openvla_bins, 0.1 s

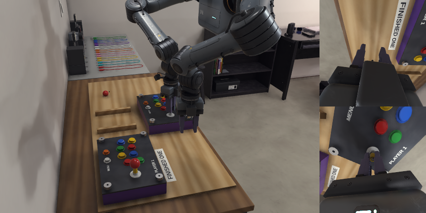R 50 10 1321, 1 89 46, 58 -38 72, 14. L 109 84 1087, 0 89 46, -100 4 -8, 40. Base. Camera 720, 0 -89 -46

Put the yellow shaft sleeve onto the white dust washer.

128 129 129 128 128 128 64 128 128 128 128 128 128 108 128 128 128
